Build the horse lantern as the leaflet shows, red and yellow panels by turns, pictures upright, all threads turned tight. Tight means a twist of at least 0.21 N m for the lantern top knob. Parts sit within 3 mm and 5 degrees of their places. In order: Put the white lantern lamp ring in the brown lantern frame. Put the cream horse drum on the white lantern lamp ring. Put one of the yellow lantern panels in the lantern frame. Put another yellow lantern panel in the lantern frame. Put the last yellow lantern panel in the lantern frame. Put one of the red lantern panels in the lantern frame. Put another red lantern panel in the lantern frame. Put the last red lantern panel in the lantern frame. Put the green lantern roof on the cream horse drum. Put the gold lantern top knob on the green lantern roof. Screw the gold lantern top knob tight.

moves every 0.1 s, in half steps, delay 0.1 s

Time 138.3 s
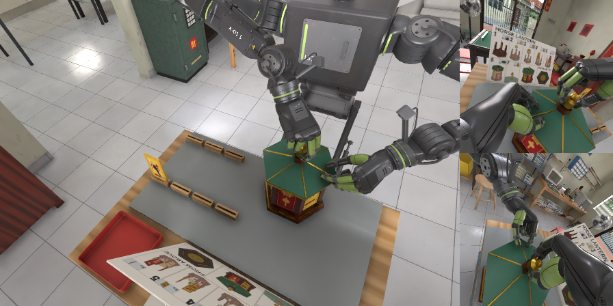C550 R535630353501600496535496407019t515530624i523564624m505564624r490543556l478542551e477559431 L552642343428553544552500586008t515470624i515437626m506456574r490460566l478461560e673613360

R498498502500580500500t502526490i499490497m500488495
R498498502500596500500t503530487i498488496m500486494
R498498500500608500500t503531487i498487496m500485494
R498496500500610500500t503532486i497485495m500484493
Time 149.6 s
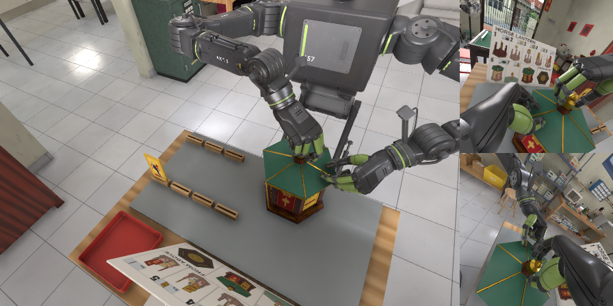C550 R535631353502600498572497430037t515521625i524572625m506573625r490540566l479539559e466589426 L552642343428553544552500586009t516470625i515437625m506456574r490460566l479461560e673613360

R500500502500402500500
R500498502498396500500e565524434
R499498504498394500500
R499498504500392500500
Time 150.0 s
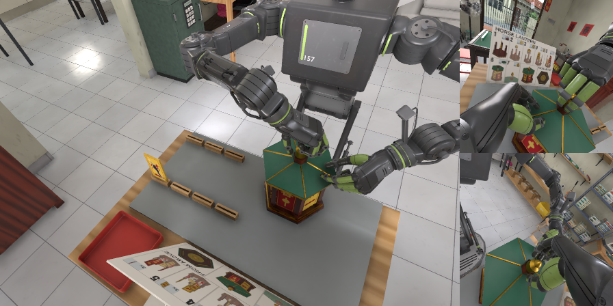C550 R535631352503600500600497495037t515521625i524572625m506573625r490540566l478539559e475597415 L552642343428554544552500586009t516470625i515437625m506456574r490460566l479461560e673613361

R501500504502402500500e605480437
R501498504500422502500e589466455
R497496506500450502500
R497498506500478502500
